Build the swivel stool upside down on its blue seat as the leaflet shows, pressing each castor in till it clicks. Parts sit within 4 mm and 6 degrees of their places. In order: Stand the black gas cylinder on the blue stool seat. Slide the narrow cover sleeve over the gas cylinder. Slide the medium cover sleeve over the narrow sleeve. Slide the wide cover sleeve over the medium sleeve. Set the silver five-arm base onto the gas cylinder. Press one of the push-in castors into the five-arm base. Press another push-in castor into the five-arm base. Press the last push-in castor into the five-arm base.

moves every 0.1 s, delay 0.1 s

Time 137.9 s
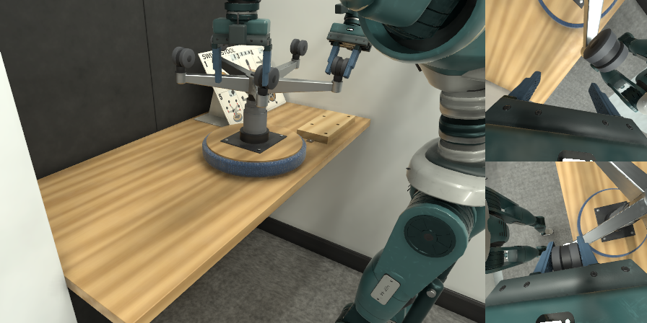C527 R562560495467586461420496560041e647500550 L499556447500600499598500478093e486489374

R495490502499501496500
R498492501
R500494500
R501495501
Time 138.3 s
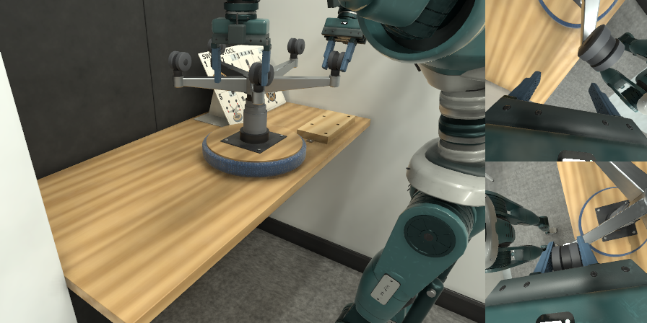C527 R560557495471587459420502560041e643498550 L498556447500600499598500478093e486489374

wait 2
R501497500
hold
R501500500
R501503500501500502521
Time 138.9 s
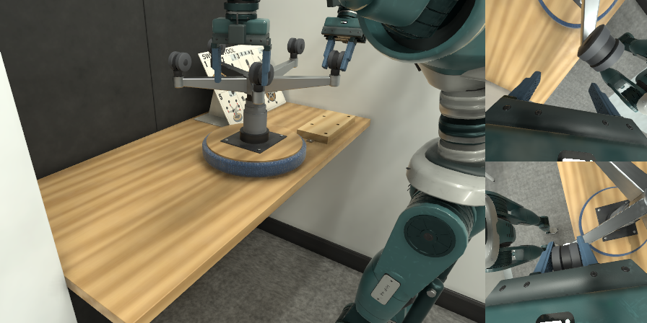C527 R560556495472587459420502560041e643498550 L499556447500600499598500478093e486489374

R501503501
hold
hold
hold
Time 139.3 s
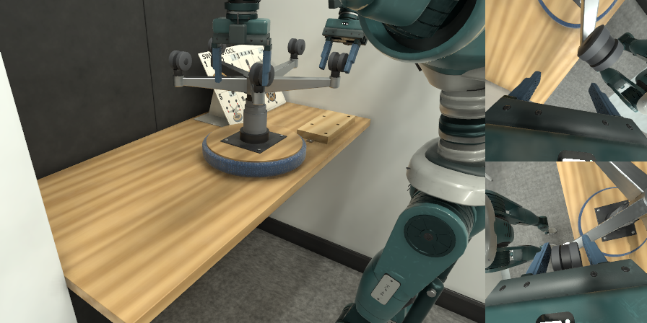C527 R560557496470587460420501560063e643499550 L499556447500600499598500478093e486489374

hold
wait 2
R501496501
R503491504
R506484508
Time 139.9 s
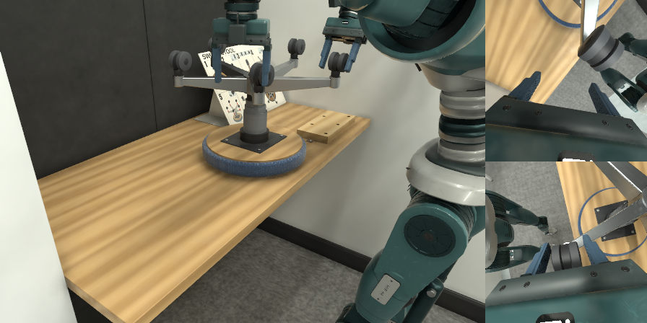C527 R561556496470587460420500560062e644498550 L499556447500600499598500478093e486489374

R509476511
R512469515e520491495
R514465518e523491494
R518465522e526496493
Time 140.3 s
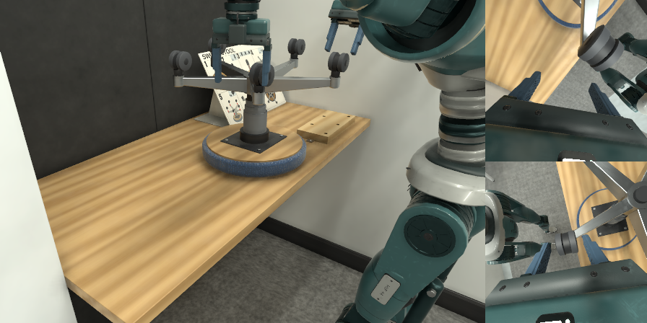C527 R565544502470587460420500560062e651496549 L499556447500600499598500478093e486489374

R522465526e528499492
R527465530
R530465532
R528469530
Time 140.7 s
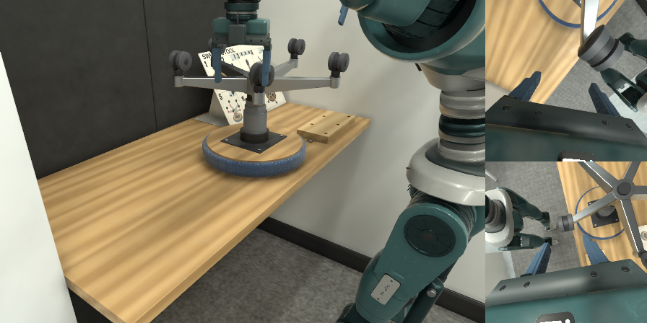C527 R576529514470587460420500560062e664495545 L499556447500600499598500478093e486489374

R523475526
R516483519
R510490511
R504496505
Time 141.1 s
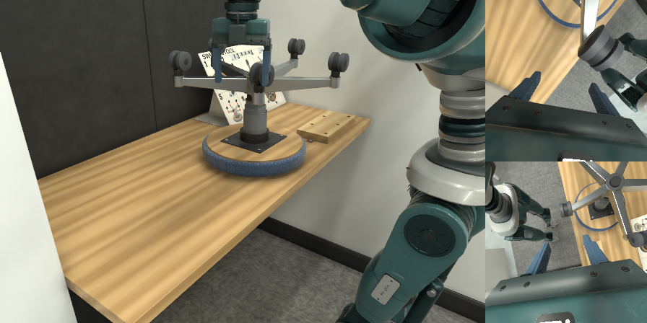C527 R585519524470586460420500560062e671497542 L499556447500600499598500478093e486489374

R501499501
R500500500
hold
L499499499
L495496493
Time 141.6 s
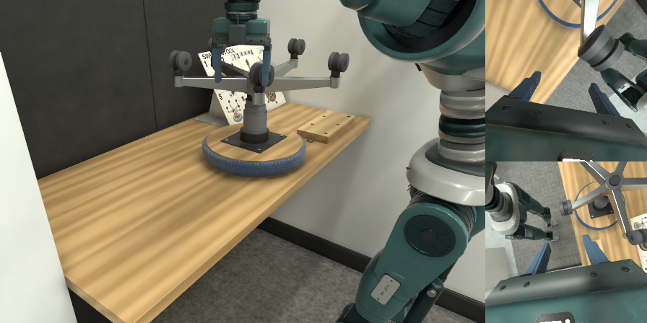C527 R586518525470587460420500560062e672497542 L499556447500600499598500478093e486489374

L490491486
L482484475
L475479465
L472477461
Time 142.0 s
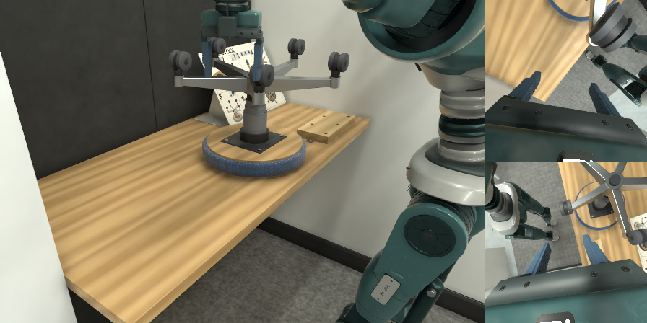C527 R585518525470587460420500560062e672497542 L493550439500600499598500478093e488490367

L473477462
L480482471
L487489482
L493495491
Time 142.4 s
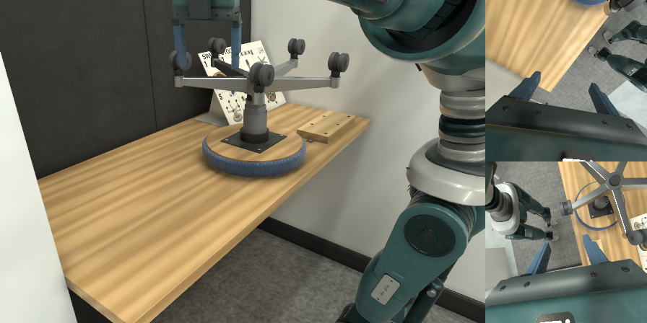C527 R585518525470587460420500560062e672497542 L483541424500600499598500478093e493495351

hold
hold
hold
L500500500
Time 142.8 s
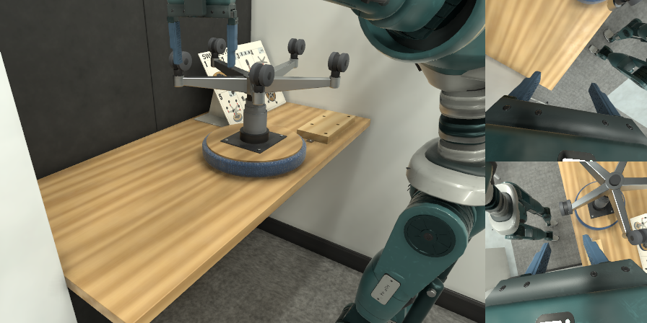C527 R585518525470587460420500560062e672497542 L482541423500600499598500478093e494496350

hold
hold
hold
hold
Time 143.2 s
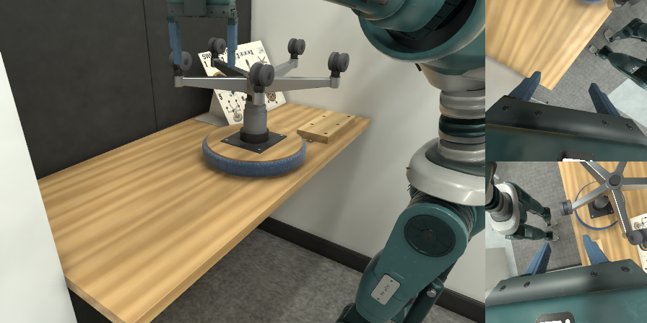C527 R585518525470587460420500560062e672497542 L482541423500600499598500478093e494496350

hold
hold
hold
hold
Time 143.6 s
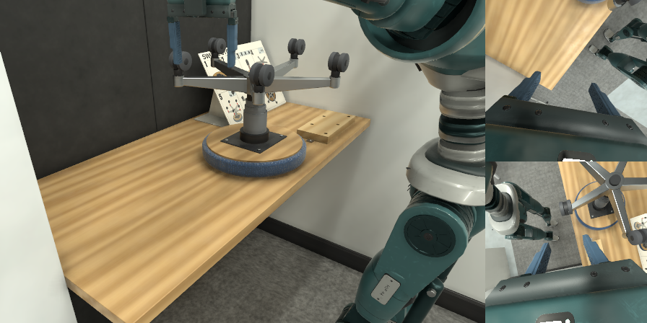C527 R585518525470587460420500560062e672497542 L482541423500600499598500478093e494496350

done
